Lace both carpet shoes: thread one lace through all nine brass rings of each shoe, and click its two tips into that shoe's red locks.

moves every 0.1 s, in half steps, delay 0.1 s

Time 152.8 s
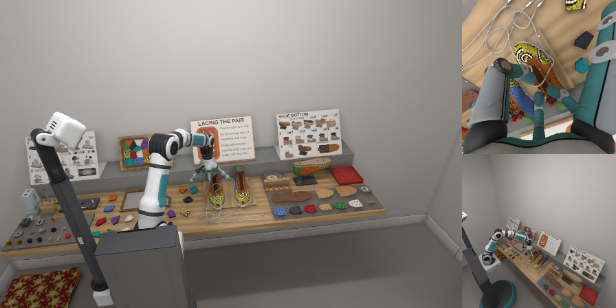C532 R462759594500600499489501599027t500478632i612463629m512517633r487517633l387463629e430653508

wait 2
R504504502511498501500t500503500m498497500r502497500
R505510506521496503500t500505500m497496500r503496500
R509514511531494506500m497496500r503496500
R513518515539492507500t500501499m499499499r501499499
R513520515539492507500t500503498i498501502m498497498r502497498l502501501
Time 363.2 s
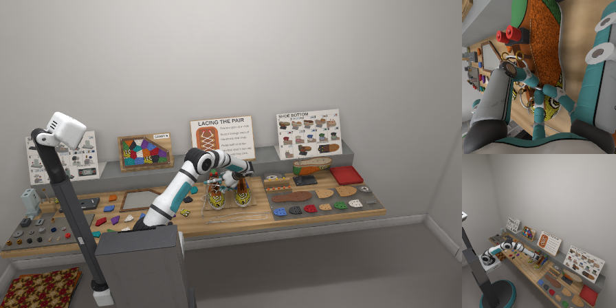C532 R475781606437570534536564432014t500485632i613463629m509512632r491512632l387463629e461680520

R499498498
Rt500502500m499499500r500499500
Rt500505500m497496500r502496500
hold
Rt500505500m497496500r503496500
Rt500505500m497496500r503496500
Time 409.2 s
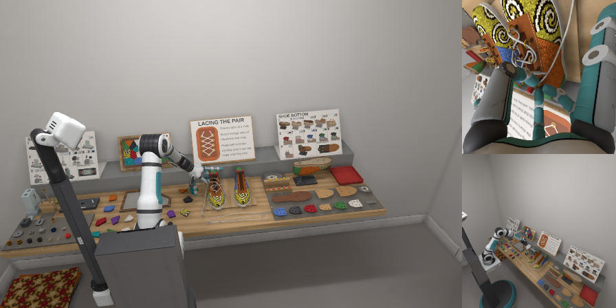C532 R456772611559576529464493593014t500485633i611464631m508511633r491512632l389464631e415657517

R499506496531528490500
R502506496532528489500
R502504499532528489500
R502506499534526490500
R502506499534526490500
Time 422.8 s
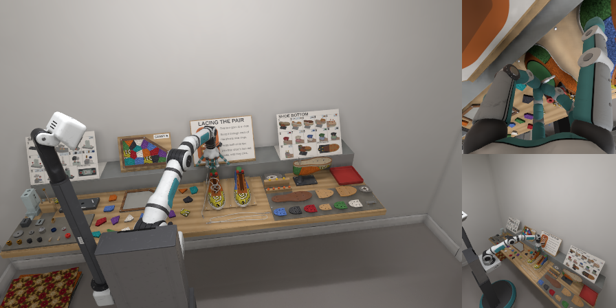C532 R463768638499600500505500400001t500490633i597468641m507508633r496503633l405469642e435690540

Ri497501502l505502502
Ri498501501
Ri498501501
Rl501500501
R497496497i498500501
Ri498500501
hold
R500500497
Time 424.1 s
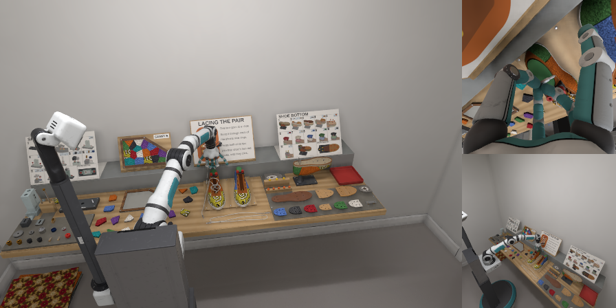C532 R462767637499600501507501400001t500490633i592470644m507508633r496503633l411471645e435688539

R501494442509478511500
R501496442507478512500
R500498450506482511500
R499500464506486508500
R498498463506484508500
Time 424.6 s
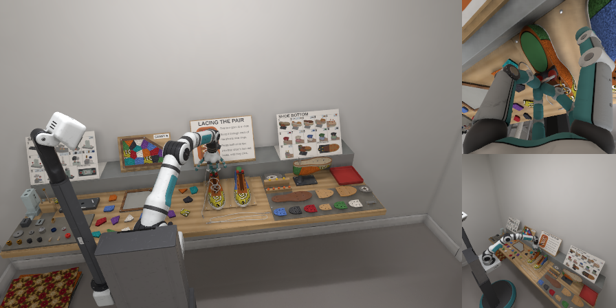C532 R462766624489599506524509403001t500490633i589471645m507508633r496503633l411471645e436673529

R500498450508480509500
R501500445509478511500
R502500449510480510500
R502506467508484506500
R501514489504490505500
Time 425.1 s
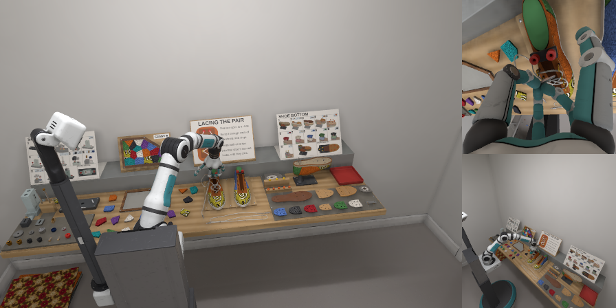C532 R462766612479597512540520411001t500490633i589471645m507508633r496503634l411471645e438663519

R501520504
R503520510500498500500
R500514510
hold
hold
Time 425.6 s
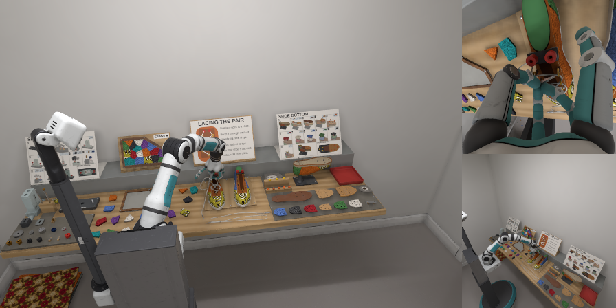C532 R462771613478597512543521412001t500490633i589471645m507508633r496503634l411471645e439666521

R500498497
hold
hold
hold
hold
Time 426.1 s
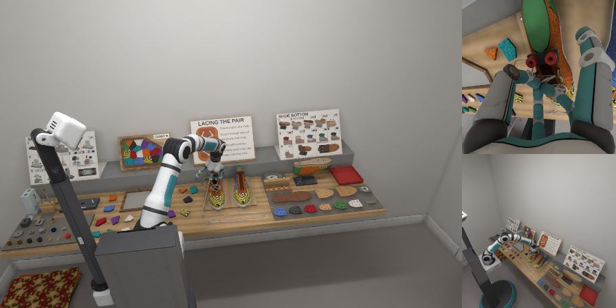C532 R462771613478597512543521412001t500490633i589471645m507508633r496503634l411471645e439666521

hold
hold
hold
hold
hold
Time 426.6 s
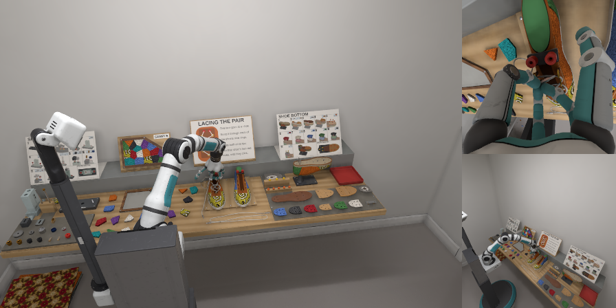C532 R462771613478597512543521412001t500490633i589471645m507508633r496503634l411471645e439666521

hold
hold
R504500499500500503500
R507500499498502504500
R510502502500502503500
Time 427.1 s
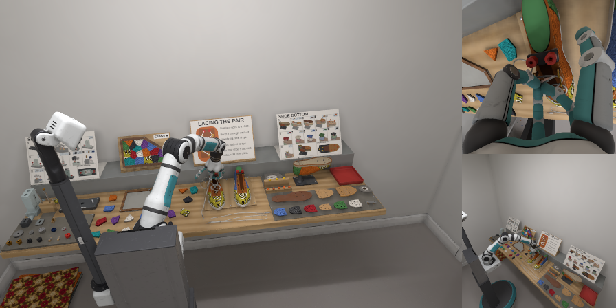C532 R463771613477597512543521412001t500490633i589471645m507508633r496503634l411471645e439667522

R510502502503500497500
R508502501505500493500
R506502501506500492500
R506502501507500489500
R506502501507500489500
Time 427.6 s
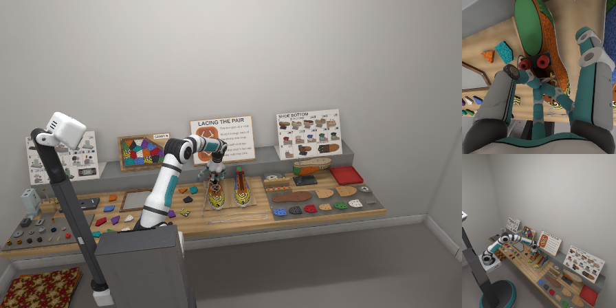C532 R465772614480597515543522412001t500490633i589471645m507508633r496503634l411471645e440667522

R506502501507500489500
R506502501507500489500
R507502502507500489500
R508500501508500491500
R507500499r504498498
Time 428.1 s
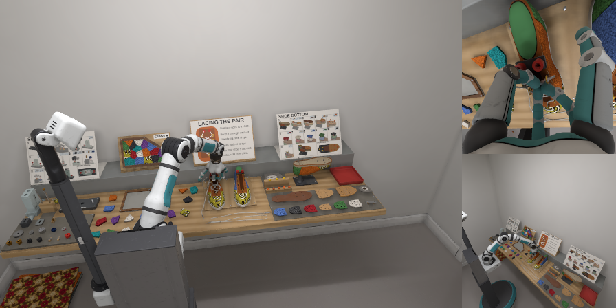C532 R467774615489597520545523414001t500490633i589471645m507508633r496503634l411471645e438665520

Ri503499499r503498498l497499499
Rt500503498i506498497m498498498l495498497
R500498500m498497498l495498497
Rt500504497r504498498l497499498
Ri499500500r504497497l500501500
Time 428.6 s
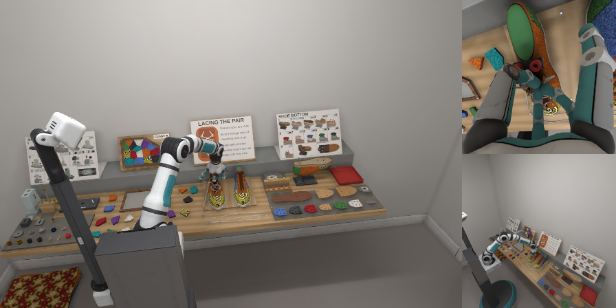C532 R468774615491597522546524414001t500490633i594470643m506509633r496503634l406469643e438664519

Ri497501502l503501502
Ri497501502l504501502
Rt500503497i501499500r503499498l499500500
Rt500500498i511496493m500500499r500504498l489496493
Rt500497499i513496492m502502500r496508499l484495489
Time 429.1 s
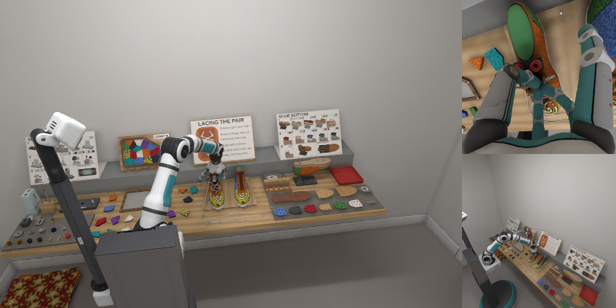C532 R468774615491597522546524414001t500490633i592470644m506509633r496503634l408470644e438664519

Rt500496500i513496491m502503500r496508499l484495488
Rt500496501i512496491m502502500r497507500
Ri509497493r499503500l494498495
R502490499l496499497
R503478497501498504500m501500500l498499498
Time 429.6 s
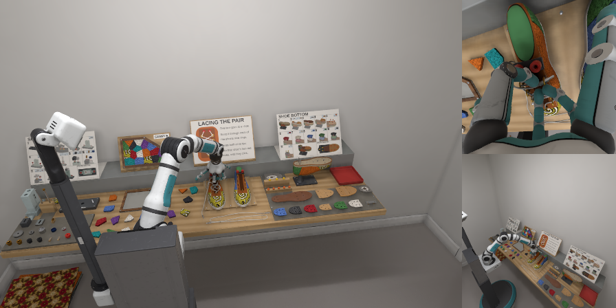C532 R468774616491597522546524414013t500485633i612464630m508512632r491512632l389464630e438664519

R510474497503496513500
R517482496505494522500
R519490497507490530500i502499498
R516494497508488532500
R513496497509490529500
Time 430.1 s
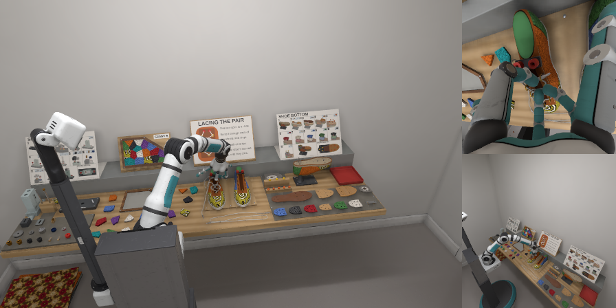C532 R471769615476594525546533417013t500485633i611464631m509512632r491512632l388463629e443666519

R509496498506494523500
R506496498506492523500
R509498498509490526500
R512498498508490525500
R510498497507492521500
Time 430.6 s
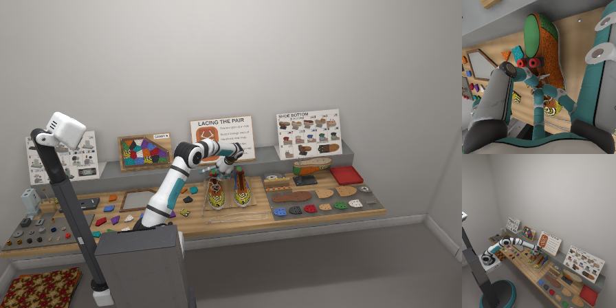C532 R473768615450582528542551425013t500485633i613463629m509512632r491512632l387463629e453675522

R509500498506492516500
R509502498505494512500
R506502498504496507500
hold
hold
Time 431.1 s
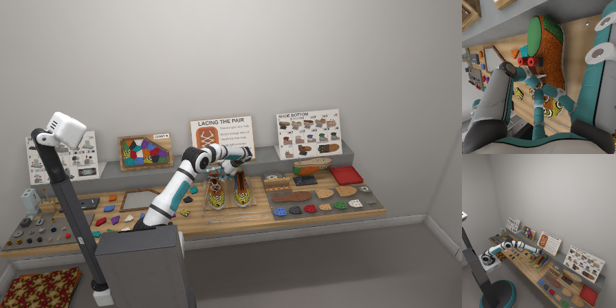C532 R476769615439574528540559430013t500485633i613463629m509512632r491512632l387463629e458680523

hold
R499498498
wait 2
R497508505507496505500
R496518514515494508500
R493526514514494507500
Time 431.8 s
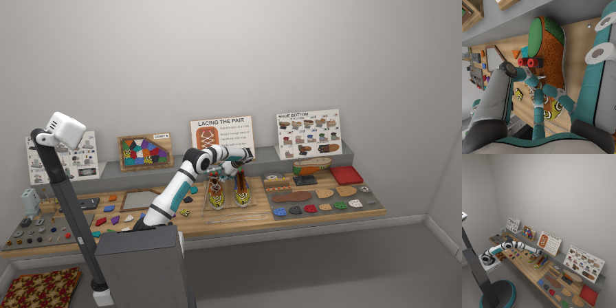C532 R475770617437572529540562432013t500485633i613463629m509512632r491512632l387463629e458682524

R488524510508496504500
R487518506504498502500
R490512500
R494506499
hold
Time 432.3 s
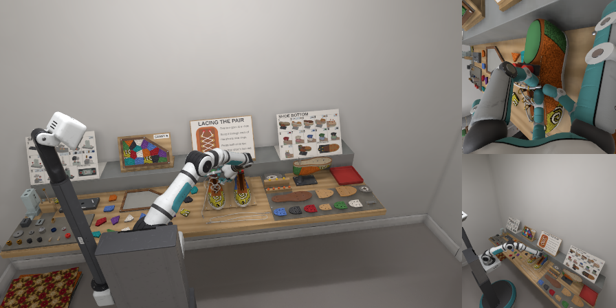C532 R473776619434569531540567437013t500485633i613463629m509512632r491512632l387463629e460687526

hold
Rt500502500m499499500r501499500
Rt500505500m497496500r503496500
Rt500505500
Rt500505500m497496500r503496500
Rt500505500m497496500r503496500
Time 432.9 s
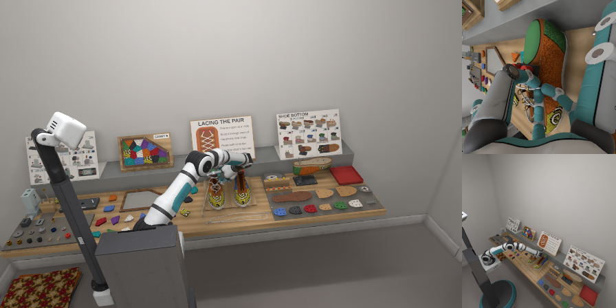C532 R473776619435569531540567437006t500490633i613463629m507509633r493509633l387463629e460687526

Rt500501500m496495501r504496501
Rt500502498m498498498r502498498
Rt500505496i498501502m496496495r504496495l502501502
R497498497t500508495i495502505m494495494r505495494l505502504
Rt500508495i493503506m494495495r505494495l506502505
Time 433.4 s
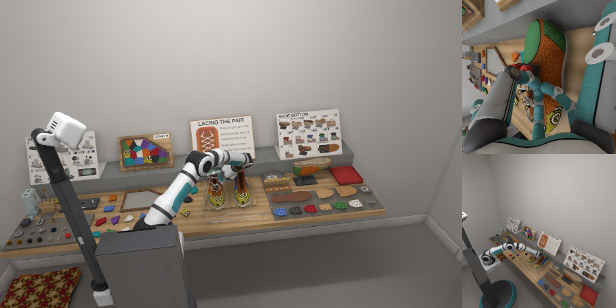C532 R473776619434569531540567437002t500492633i611464631m507506634r494507634l389464631e460687526

Ri493502506m494495495l506502505
Ri494502505l506502505
Ri494502505l506502504
Ri494502504l506502504
Ri496501503l506502504
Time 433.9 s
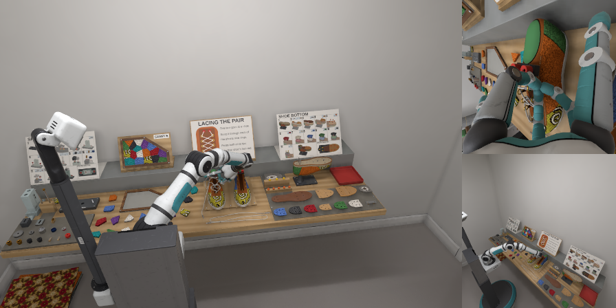C532 R473776619434569531540567437001t500493633i601467639m507506634r494507634l399467638e460687526

Rl506502504
Ri497501502l506502503
Ri499500500l506502503
R496496498
Ri499501500l503501502
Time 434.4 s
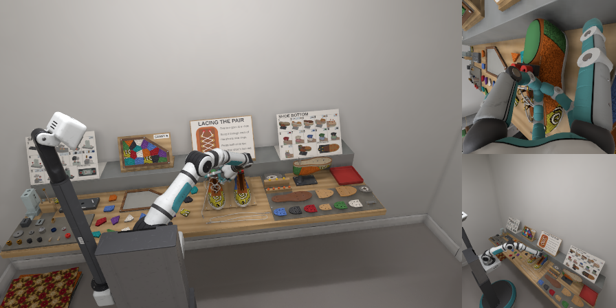C532 R473776619434569531540567437001t500493633i598468641m507506634r494507634l406470642e460687526

Ri496502502
Ri494502503l503501502
Ri494502503l503501502
R502498499500502500500i495502503
R511500501
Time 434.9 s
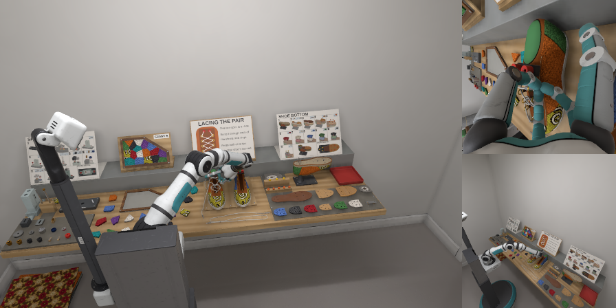C532 R473776619434569532540567437001t500493633i592470644m507506634r494507634l410471645e460687526

R518500503500504500500
R521498503500504500500
R517488504500504500500
R511476501
R507460499499502493500
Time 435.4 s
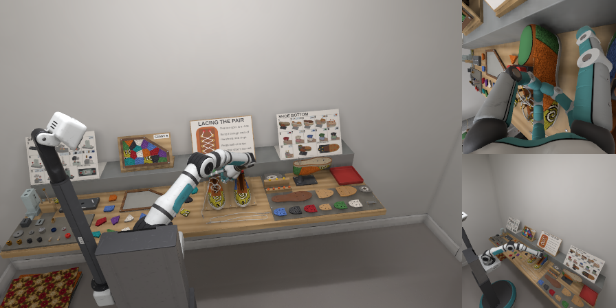C532 R478775621435569533537566435001t500493633i590471645m506506634r493507634l411471645e462689526

R509444498495502481500
R509426495492502468500t500505496
R509414495490500456500m496496496r505495495
R503404497495494447500r505494494
R494398499503486438500t500506496m495495495
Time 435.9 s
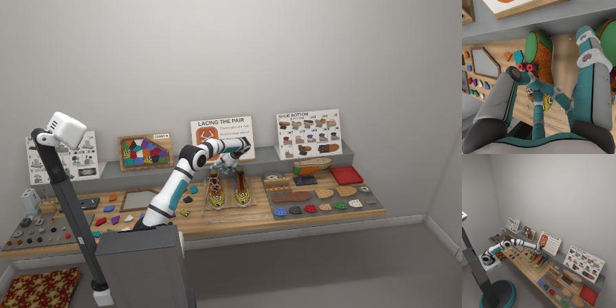C532 R481758620456585529552551432001t500493633i590471645m506506634r494507634l411471645e455676522

R488394502512478433500
R483392504518472431500
R480394504522472432500
R481398503526474437500
R483410501525478446500
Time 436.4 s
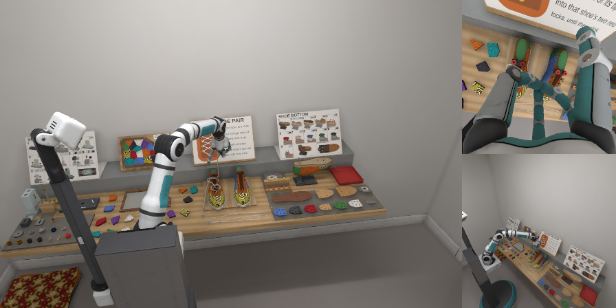C532 R479728622509591542588512454000t500493633i590471645m506506633r494507634l411471645e432652504

R487426500523484455500
R491444502516488466500
R496460501511492475500
R497476500507496486500t500505496m497497497r504494495
R499488498503500495500m498498498r503494496
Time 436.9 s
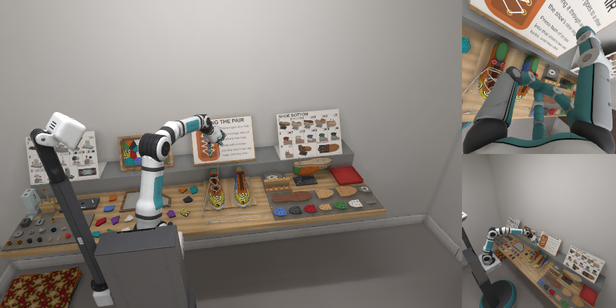C532 R477714623528578555593492464000t500493633i590471645m505505633r494507634l411471645e424646494

Ri500499499l499500499
Rr504494494
Rm499499499
hold
Ri501500500
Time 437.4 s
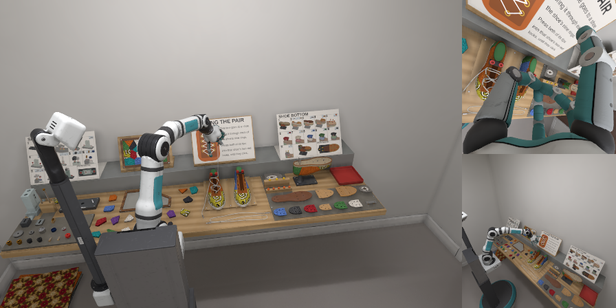C532 R477714623529578555593491464000t500494633i590471644m505505633r493507634l410471644e424645494

R502498496
hold
R502496496
hold
hold
R502506499493490495500m500499500r504493494l499499500
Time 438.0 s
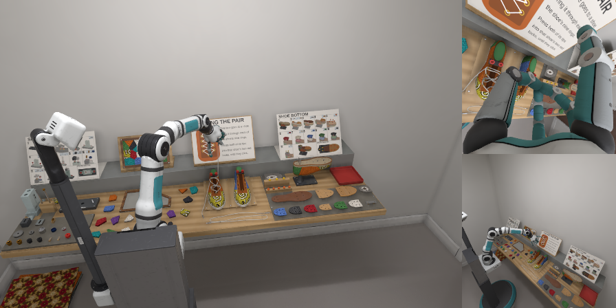C532 R477714623529578555593491463000t500494633i591470645m505505633r493507634l410471644e424645494

R503514503487478490500
R505526506479466487500
R506534508472456485500
R509546511465440480500
R510554512461428478500t500506495i499500500m499500500r505493494l501501501
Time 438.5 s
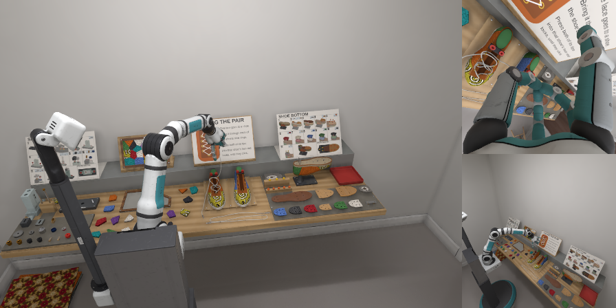C532 R478722625522586546597474502000t500494633i591471645m505505633r493507634l409470644e428650502

R511558514459420479500m498499499r505492493
R510560515458416480500t500507494
R505566519458416480500l501500500
R495570522457418479500m499499500
R480574527454422473500l501500500
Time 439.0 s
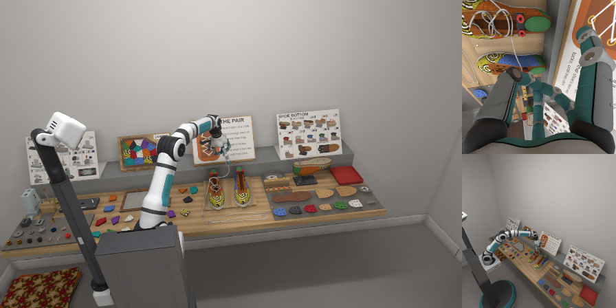C532 R480740629513597522559475576000t500494633i589471645m505505633r493507634l411471645e435665521

R466578531453426466500t500506495m496497496r506493494
R453580534454434460500
R447578536457442460500m497497497
R449572532467458470500
R458566524479476481500
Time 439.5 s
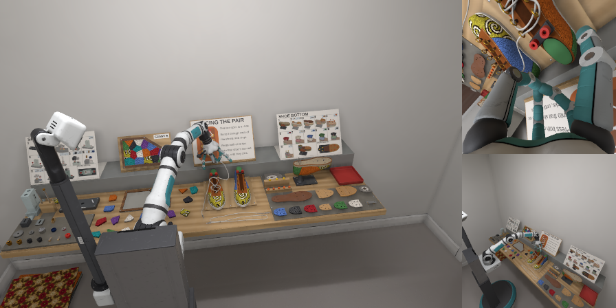C532 R469761638538592496503503600000t500494632i589471645m504504632r493507634l411471645e427688541

R467556514490490490500m498499499r505492493
R470548507t500504496m499500500r505494494
R473538502l499500500
R476530496i501500500
R482520494
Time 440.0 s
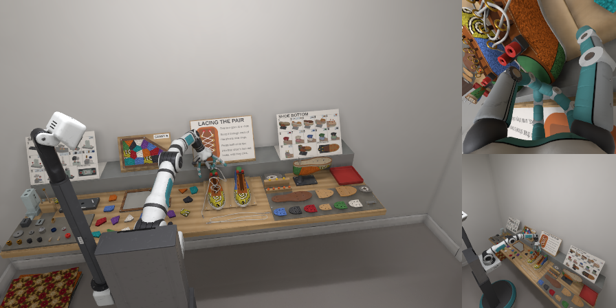C532 R461774641542590493499508600000t500494632i590471644m505504632r493507634l410471645e423696545

R486510496500498500500t500504497m499500500r504495496
R492504496t500501499i499500500r501498499
Rt500499500m500501500r500501500
Rm501501500
Rt500499500r500500499
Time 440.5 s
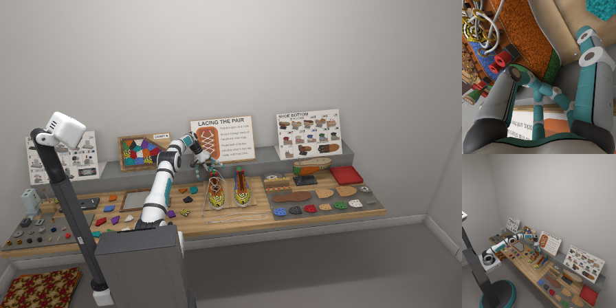C532 R459776640542590494498508600001t500493633i589471645m505505632r493508635l410471645e422695545

Rt500499500m501501500r499500499
Rt500497500m502503500r498502499
Rt500493499i508498496m503506500r497505498l493497496
Rt500494500i512496493r499504499l487496492
Ri517495490r500502499l484495489
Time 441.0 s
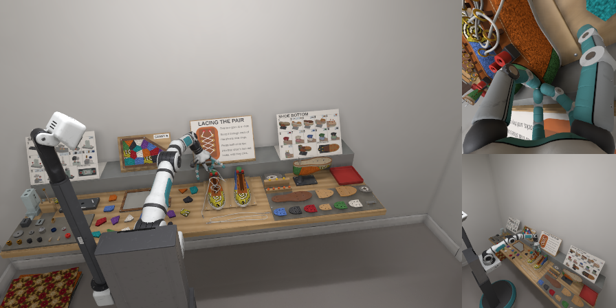C532 R459776640542590494498508600010t500487632i593470643m507509632r490511633l407470643e422695545

R499496498i514496490r501500500l487496491
R496488498i510497492l490497493
R493480498501500502500i506498495l493498495
R496480498504502507500l496499496
R500486497504502515500i502499498l498499498
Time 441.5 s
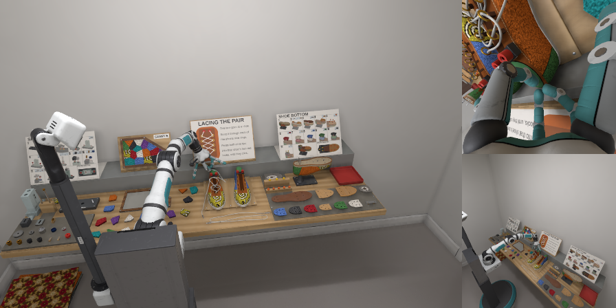C532 R458773640540591495498507600013t500485633i612464630m509511632r491512633l389464631e422694544

R509492495506504523500l498499498
R515494493509504529500l497499497
R519494492511504535500i503499497
R518494493511504538500i503499498
R518494493511502538500
